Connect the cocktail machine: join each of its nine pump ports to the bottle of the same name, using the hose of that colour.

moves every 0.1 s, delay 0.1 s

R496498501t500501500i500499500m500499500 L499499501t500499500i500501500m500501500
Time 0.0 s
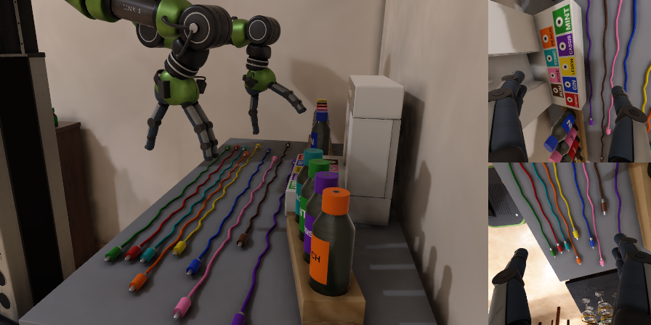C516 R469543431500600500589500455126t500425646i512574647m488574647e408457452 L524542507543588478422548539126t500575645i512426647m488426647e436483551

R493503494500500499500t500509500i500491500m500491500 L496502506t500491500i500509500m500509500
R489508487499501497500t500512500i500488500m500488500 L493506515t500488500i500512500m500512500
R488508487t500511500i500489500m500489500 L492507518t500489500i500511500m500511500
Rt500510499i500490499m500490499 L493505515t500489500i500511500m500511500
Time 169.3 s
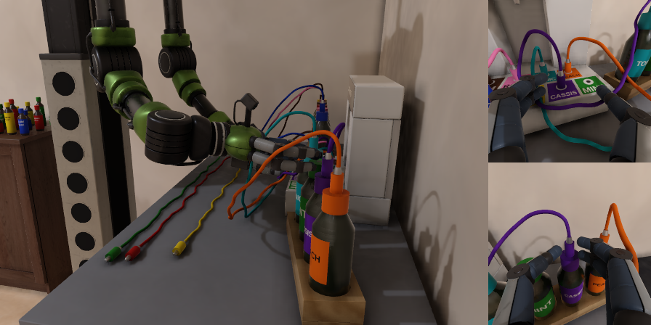C516 R528538398592511464464494407022t500480645i512519646m488519646e427507475 L530570486587514452450511414075t500550644i512460646m488456646e443507581

R469490513505500511500 L478491514504503507500t500497500m500505500
R468490513505500513500 L478492514504503507500
R467490513505500514500 L478493513504503506500t500499500
R466489513505500515500 L478493513504503507500
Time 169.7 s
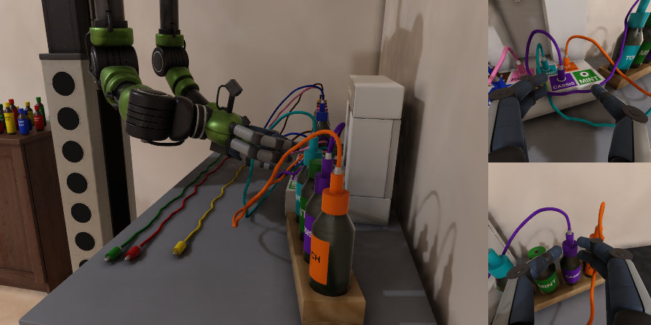C516 R519536402591522464465494407022t500480645i512519646m488519646e424507482 L522567490584522450447510416066t500542645i512460646m488458646e436507589

R466489513506500515500 L478493513504503507500
R466490513506500515500 L477493514505503507500
R466490514506500515500 L476493514505503507500
R466491514506500515500 L474493514506504508500
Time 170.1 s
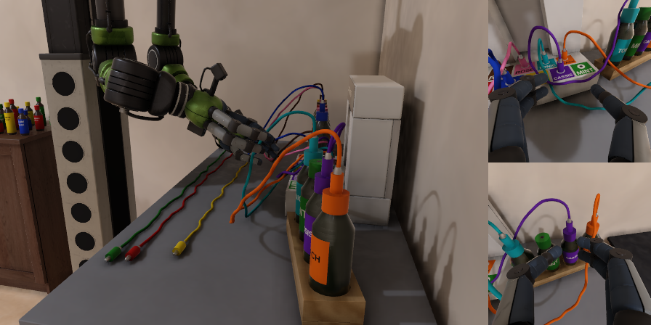C516 R507532406585540466466494406022t500480645i512519646m488519646e422506488 L515565495580531448443510418065t500541645i512460646m488460646e431505596

R466491514506500515500 L473492514506504509500
R466492514506500515500 L470492516507505509500
R467492513506500515500 L468492517507505510500
R469493512506500514500 L468493518507505510500
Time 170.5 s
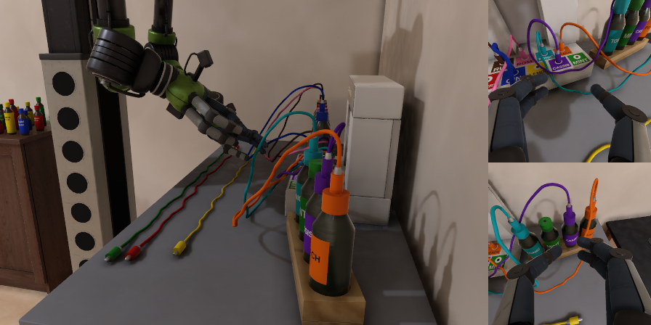C516 R497530410578555469467494406022t500480645i512519646m488519646e422505493 L506563499574541447439510422065t500541645i512460646m488460646e426503603

R472494511505500513500 L470493517507504509500
R477495509504500511500 L474494515507503508500
R482496507503500508500 L479496512505503506500
R489497504502500505500 L487497508504502504500
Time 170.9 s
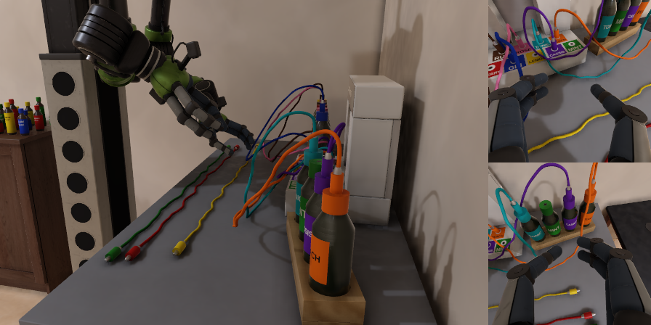C516 R488529414569567473468495406022t500480645i512519646m488519646e423504495 L497561504567552447434509425065t500541645i512460646m488460646e421500610

R494499502501500503500
hold
hold
hold
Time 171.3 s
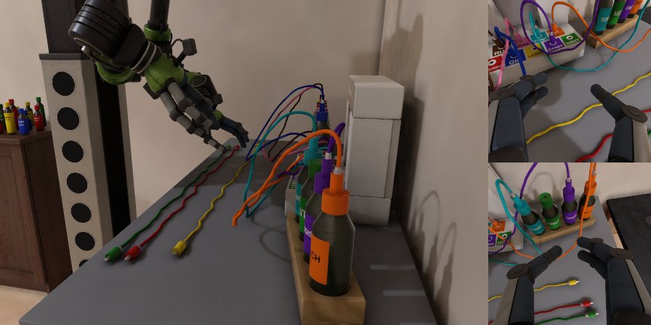C516 R485528415566570474468495405022t500480645i512519646m488519646e423504495 L494561506564556448432510427065t500541645i512460646m488460646e419499612

hold
R500499500
R500500500 L498501502t500496500i500504500m500504500
R500506499497497503500 L493503512503502501500t500488500i500512500m500512500
R500514497494494506500 L486507524507505503500t500488500i500512500m500512500
R499522496491490509500 L480510538512508505500t500488500i500512500m500512500
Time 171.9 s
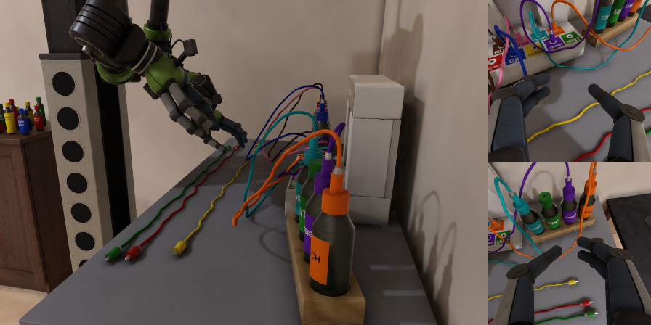C516 R485529415565571474469493405022t500480645i512519646m488519646e423504495 L493561507564557448432510428052t500535645i512466646m488466647e419499612

R499527496489487511500 L475513548515510506500t500488500i500512500m500512500
R497531497487484513500 L472515555518511507500t500497500i500503500m500503500
R496532498486483514500 L471516559520511507500t500485495i500511497m500511497
R494533500486482514500 L472516562522511508500t500497500i500504500m500504500
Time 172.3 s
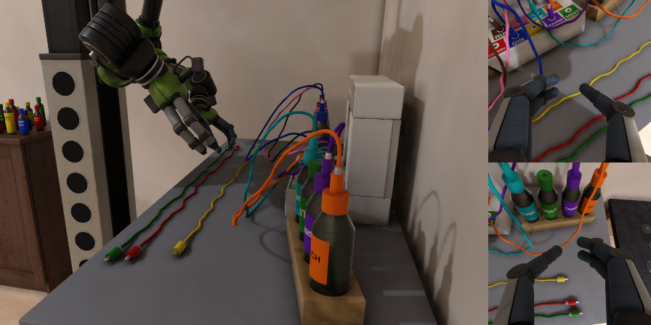C516 R485537414561575474484479404022t500480645i512519646m488519646e422505493 L485565522555569452424516437031t500524645i512476646m488476646e409495613

R492532501487481514500 L474517563523511509500t500487496i500510497m500510497
R490531503488481515500 L479517563524511509500t500503502i500500501m500500501
R489530503489481515500 L485518562524511509500t500493498i500506499m500506499
R488530505490480515500 L493518562524510509500t500506503i500497502m500497502
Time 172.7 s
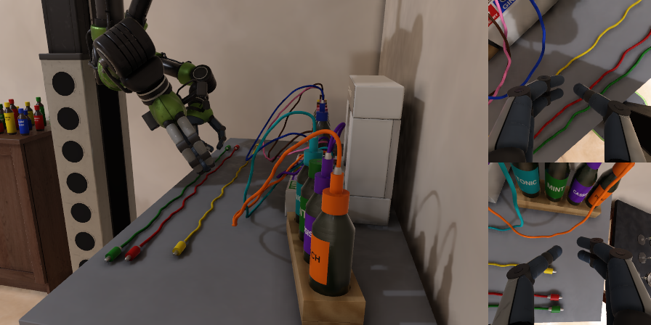C516 R482547414554580474507465406022t500480645i512519646m488519646e421505491 L477571541543583464416523452015t500516644i512483645m488483645e396491605

R487529505491480515500 L501518562524510509500t500504502
R486528506491479515500 L511518563524510510500
R486527507492479515500 L520518563524510510500
R486526507493479515500 L530518564522511510500
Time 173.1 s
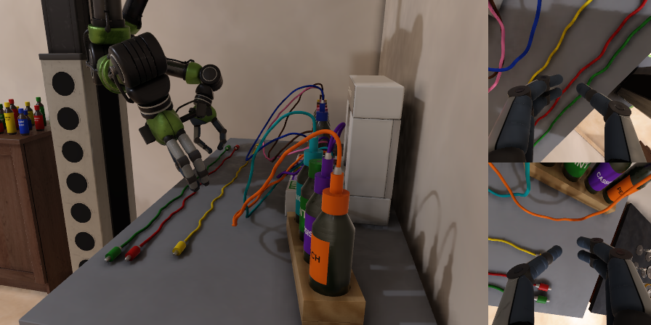C516 R478556415547585477532459414022t500480645i512519646m488519646e420505491 L477577560532593481409525467021t500519646i512481646m488481646e394493590

R486525508494478516500 L536517565521511510500
R485524508494478516500 L540514566519511510500
R485523507494478516500 L540511567517510510500
R486523507495478515500 L537507568515510508500
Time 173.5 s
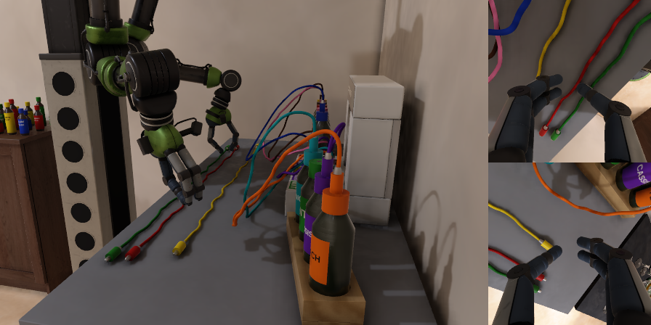C516 R473564418537591480557461428022t500480645i512519646m488519646e418505490 L487582579521598497404520483022t500520646i512481647m488481647e407500580

R487523507496478515500 L534504570512509507500
R489523506496478514500 L531499572510510505500
R491522505497478514500 L529495572508511503500
R493522504497477514500 L531492569506513502500
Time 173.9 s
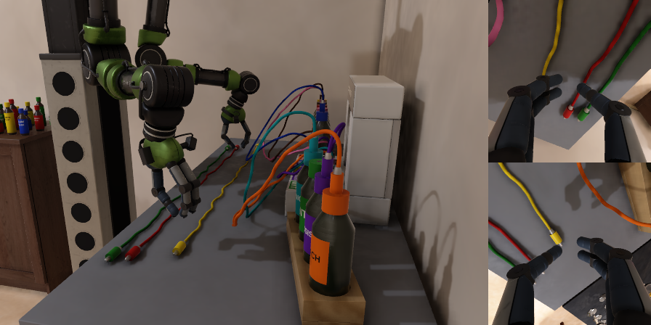C516 R470571419529594483575467443022t500480645i512519646m488519646e417505488 L495583598514599507401515493022t500520646i512481647m488481647e423505576

R496521502498478515500 L534492563505515501500
R497520501498479514500 L537493552503516501500
R499517500499481512500 L537495541502516500500
R500514500499485510500 L533498528501515500500
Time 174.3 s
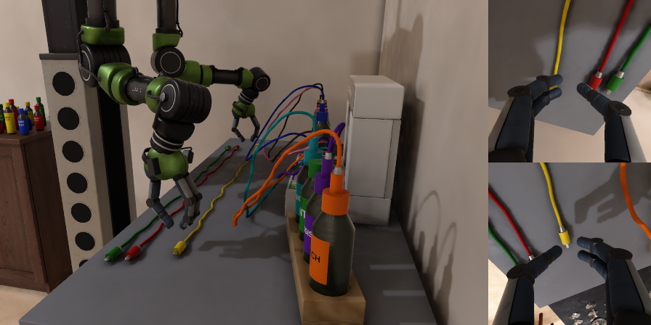C516 R468578420516598486592480466022t500480645i512519646m488519646e417506485 L506581619513599509401513510022t500520646i512481647m488481647e437507578

R500510500500488508500 L526500518501512500500
R500506499 L516501509
L508501504500504500500
L503500501
